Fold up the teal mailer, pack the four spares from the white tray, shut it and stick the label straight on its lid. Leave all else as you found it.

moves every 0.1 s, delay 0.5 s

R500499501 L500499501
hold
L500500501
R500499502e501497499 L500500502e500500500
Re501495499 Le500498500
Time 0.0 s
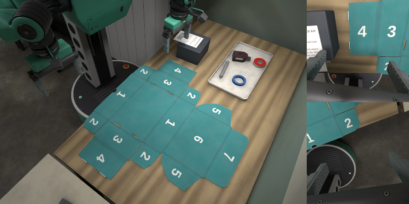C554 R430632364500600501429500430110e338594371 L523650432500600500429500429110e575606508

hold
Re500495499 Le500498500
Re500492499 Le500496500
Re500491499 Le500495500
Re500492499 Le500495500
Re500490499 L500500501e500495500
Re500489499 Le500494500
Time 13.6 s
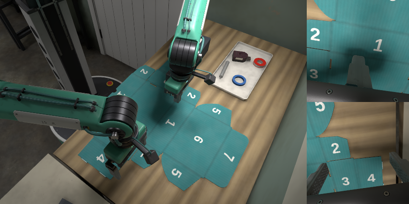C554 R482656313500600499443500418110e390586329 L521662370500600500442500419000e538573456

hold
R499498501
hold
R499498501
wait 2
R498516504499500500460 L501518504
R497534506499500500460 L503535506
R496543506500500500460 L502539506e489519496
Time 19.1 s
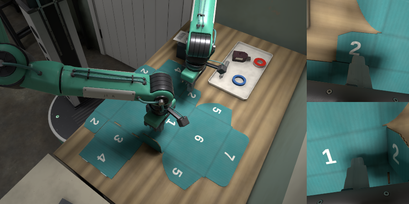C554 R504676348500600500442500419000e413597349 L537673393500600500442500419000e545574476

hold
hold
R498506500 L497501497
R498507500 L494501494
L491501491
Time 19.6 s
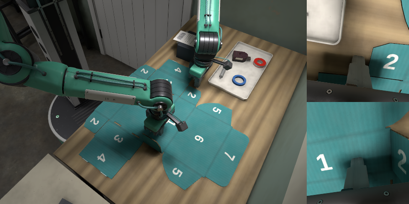C554 R504681348500600500442500419000e414599351 L545681404500600500442500419000e545577483

L491501491
L493501493
L496499496
L496492496
L495483495
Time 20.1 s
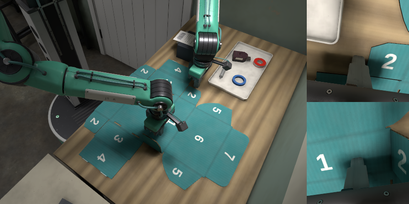C554 R504681348500600500442500419000e414599352 L545681403500600500442500418000e545577482

L494477493
L493477492
L491479489e503489494
L489482487e501492490
L484485480
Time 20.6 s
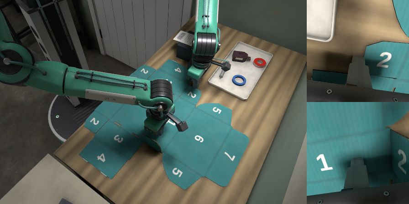C554 R504681348500600500442500418000e414599352 L543679402500600501442501418000e545577481

L479491473
L475499468
L478506470
L481510474
L483516478e486512472
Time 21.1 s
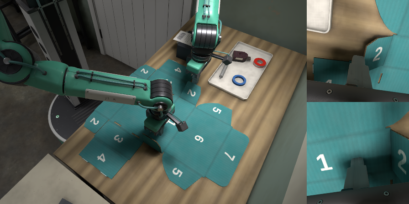C554 R504681348500600500442500418000e414598352 L541668398500600501442501418000e547572480

L486523482e485513476
L490525487e486514481
L494517493e490511489
L497504497
L493489490
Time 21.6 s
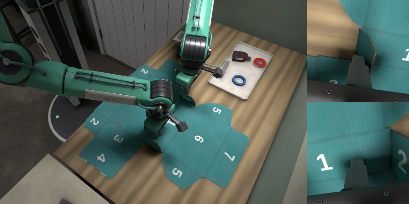C554 R504681348500600500442500418000e414598352 L530670383500600500442500419000e542575467

L488477483
L488467484
R497505502 L490464493
R489491508 L481474509e509487506
R477477517 L469489525e509494513
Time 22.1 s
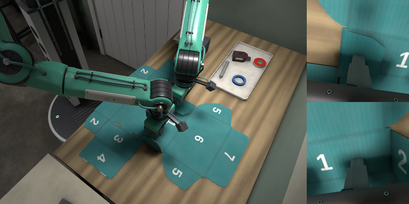C554 R504681348500600500442500418000e414598352 L526678378500600500442500419000e537580460

R465475524 L471498538e509500522
R457485531 L480503546e510501530
R454494534 L488507550e510502533
R454497534e465509491 L493508550e510501535
R454500534e466508493 L493507549
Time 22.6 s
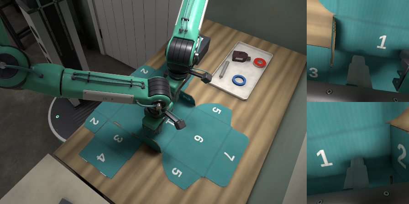C554 R501679350500600500442500419000e412599350 L518664375500600500442500419000e539574458

R454502534 L491507549
R455507533 L489506548
R459513529 L488506549
R474519518 L488507548
R490521507 L489510546e501499530
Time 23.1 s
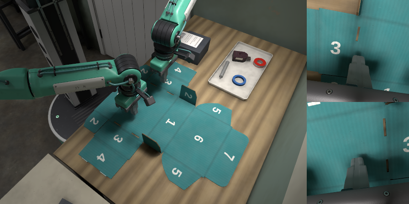C554 R478673367501600499442500418000e391603341 L509666400500600499442500419000e545574475

R498513501 L491518539
L492524529
L495524516
R500504499 L498519505
L499510500
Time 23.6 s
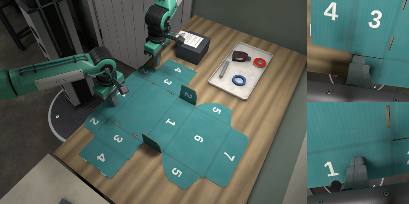C554 R460680380500600499442500418000e375609342 L503670426500600499442499419000e547574496

hold
hold
R500506499 L497500496
R500508499 L494500492
L492501490
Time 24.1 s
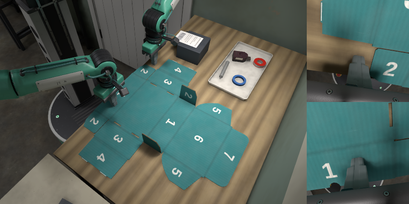C554 R460681380500600500442500418000e375610343 L501681437500600500442500419000e545578503

L493501490
hold
L498499497
L498491497
L498483496e504491499
L496478494
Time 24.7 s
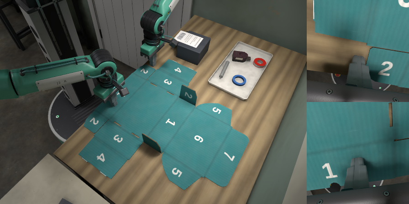C554 R460681380500600500442500418000e376610343 L499681435500600500442500419000e545580500

L495478492
L493479490
L491481487
L486485480
L481491474
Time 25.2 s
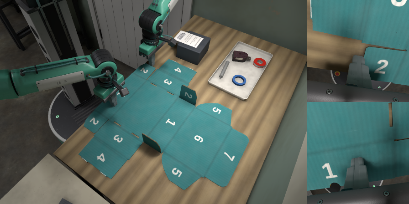C554 R460681380500600500442500418000e376610343 L498678433500600500442501419000e545579499

L477499469e494509465
L479505471
L481510474
L483516478
L487522483
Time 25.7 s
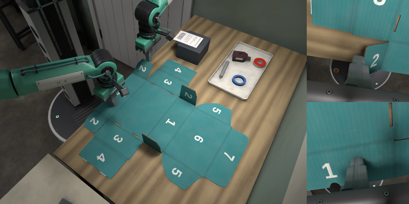C554 R460681380500600500442499419000e376610343 L494668428501600501442501418000e546576495

L490525487
L495518493
L497504497
L493489491e499495488
L488478483
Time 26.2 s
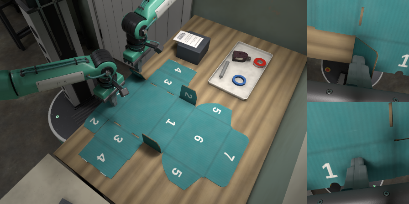C554 R460681380500600500442500418000e376610343 L484672413500600500442500419000e541583478

L489468485
R499505498 L493464491
R493491491e494492491 L496477494
R486477482 L497495494
R478476471 L499511499
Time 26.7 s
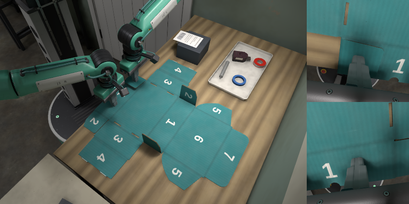C554 R460681380500600500442500418000e375610343 L481678409500600500442500419000e538587472

R471487463 L502521505e497506502
R467495459 L503526506
R468499459 L503526504
R470506460 L501525503
R472512463 L500521501
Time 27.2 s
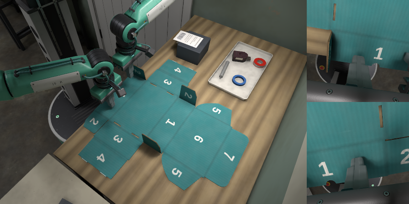C554 R457677376500600500442500419000e372607339 L477665402500600500442500419000e538584467

R482519477e487494498 L499512501
R493522491 L500504501
R499515499
hold
hold
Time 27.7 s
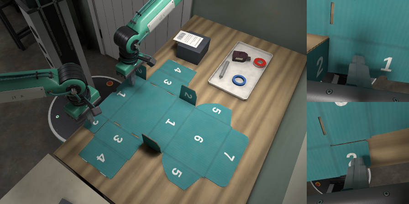C554 R441675354500600500442500419000e353598332 L478678404500600500442500419000e536589468

R502502504 L500504501
R505502508 L500506501
R508502511
R509501513
hold
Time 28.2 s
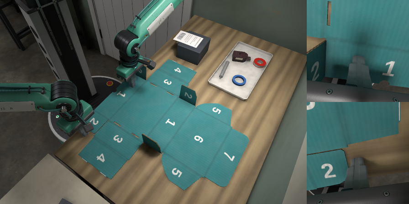C554 R436682348500600500442500419000e349597332 L478681404500600500442500419000e535590468

R505500508
R505492508
R505483509
R507478511
R508478512
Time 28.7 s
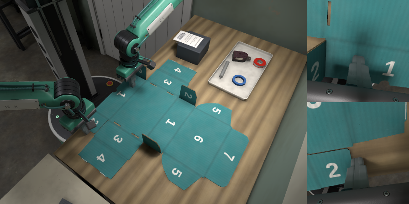C554 R438682350499600499442499419000e351598332 L478681404500600500442500419000e535590468

R509480514
R511482517
R516486523
R520492530
R524502535e527513507
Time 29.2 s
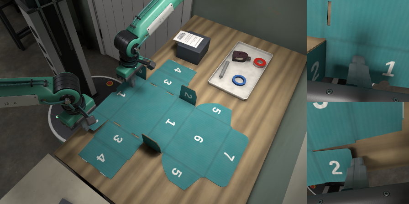C554 R438678351499600499442498419000e351597331 L478681404500600500442500419000e535590468

R522505529
R519510526
R516516524
R512523518
R509525513
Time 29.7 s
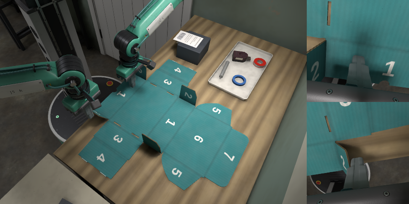C554 R444668360500600500442499418000e357598331 L478681404500600500442500419000e535590468

R505517507
R502504504
R507490510
R512481517
R510484513
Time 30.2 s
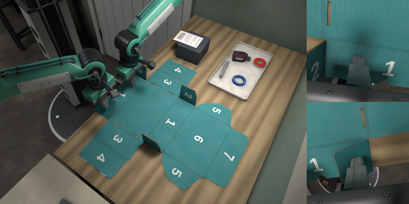C554 R454675373500600500442500418000e369606338 L478681404500600500442500419000e535590468

hold
hold
hold
hold
hold
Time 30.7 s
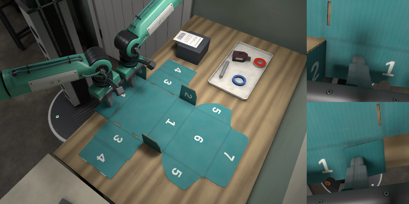C554 R458676379500600500442500418000e374608340 L478681404500600500442500419000e535590468

R500501499
hold
hold
hold
R501483503500492500500e506490493
R501468506499484500500e510483487 L500504501500501500500
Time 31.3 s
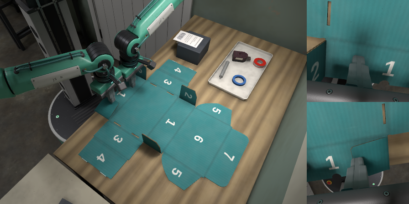C554 R459674380500600500442500418000e375608341 L478681404500600500442500419000e535590468

R496473508498481499500 L501494500500506500500
R489488511497482499500 L503483500500511500500
R484494512497482498500 L506479498500515500500e509480495
R483496511497481498500 L509485497500518500500e508481494
R483499510497481498500 L512491496500519500500e507484495
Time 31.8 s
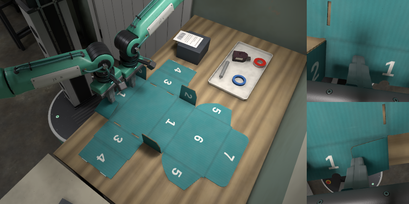C554 R459672380500600500446500416000e375606340 L478681404500600500442500419000e535590468

R483502509496482498500 L514494495500518500500
R482503508496482498500 L515495494500518500500
R482504507497482498500 L515497495500518500500
R482506505497482498500 L516497494499518499500
R483507505497481497510 L515498494499518500510
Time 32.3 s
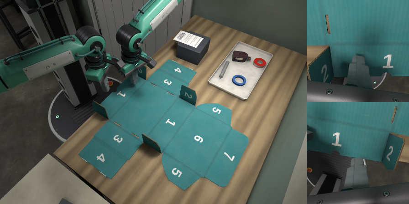C554 R454664385504600496478497402000e375601335 L481674403500600500426500433000e538583467

R483508503497481497500 L515498494500519500508e503488495
R483509500496482498516 L514499495500519500520e502488494
R484509498496482498500 L515499494500518499500
R485510497497482498510 L515500495500518499538
R486511495497482498500e489489492 L515499494500519500500
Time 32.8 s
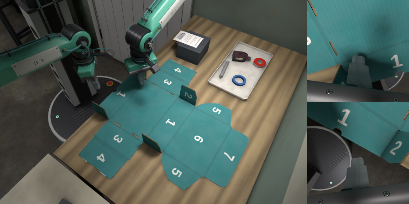C554 R444666388510599492513491401000e369599332 L489672400500600500407500462000e541577466

R487511494496482498510e490488492 L515499494500518500520
R488511492496482497500e489488493 L515501494499518500500
R490511490497481497510e489488493 L515502494499518500520
R495510488497481498500 L515504495500518500500
R500509487497483498500 L513506495500519500516
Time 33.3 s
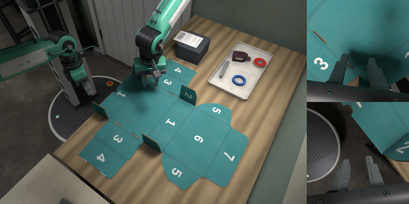C554 R436671388518598491545484412029e361595329 L498672396500600500400500497045e542571464

R502505491498490499500 L510509497500519499500
L507513498500518499500
L503516499499514500500e495505493
L500516501499510500500
L500509501
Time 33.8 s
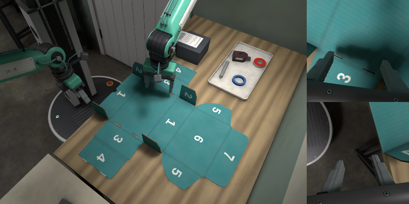C554 R430678382525597492572476435049e356589325 L506673393500600500405500531085e543568463

L500503501
hold
hold
hold
hold
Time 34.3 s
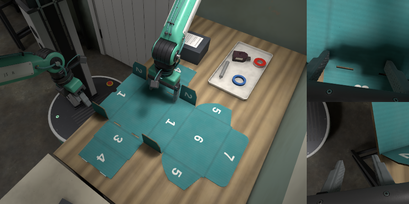C554 R431679380527596493577475442049e356587324 L509680391500600500418500557100e541570460

R500499501
hold
R500499501
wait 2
R505495495 L500504501
R511491490499500499503 L500506501
R512486490498500497500 L500507501
R511483492497500496514
R513479491495501494500
R517478489494501492508
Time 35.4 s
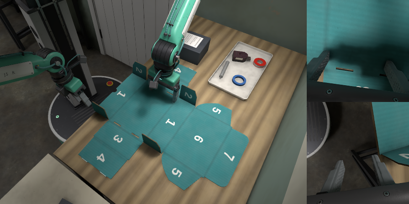C554 R431679380527596493577475442049e356587325 L509680392500600500418500558100e541571460

R520481486494501491500
R523486485494501491500e504497498
R525492484494501492500e508499499
R526497483495501494493e510500499
R525500485
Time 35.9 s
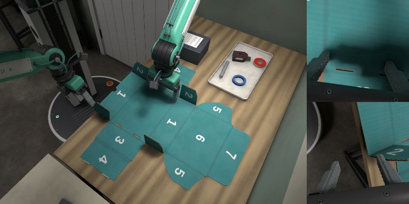C554 R437671375532594489575467443066e356584323 L510680391500600500418500557100e541571460

R523503490500500499484
R522506493
R520509496501500502497
R522507497
R527506500501500500497
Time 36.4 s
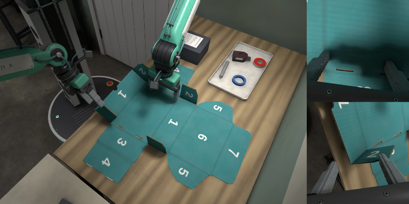C554 R449665367545587479568451446073e358583322 L510680391500600500417501556100e541571460

R529508512501500500500
R527511526503500502492
R526514533506500505500e538512512
R519517527508500510494
R517518526510500512500
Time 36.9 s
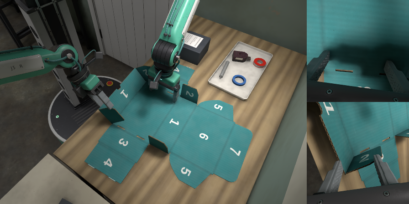C554 R458663364545586478568451446055e366582322 L510680391501600500418501557099e541571459

R515518524510500513493
R510510524509499514500 L498507501500500501500
R507505523508499515493
R507505522508499515500
R507505520507499514500
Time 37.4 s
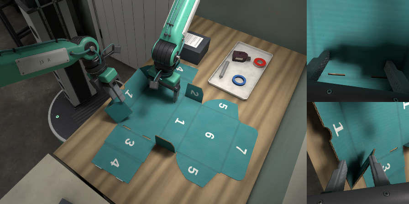C554 R468664374534592481574461445040e383584326 L510680392501600500418500558100e541571460

R505503513504499509500
R501501505
L498507501
R498500499500500500474
hold
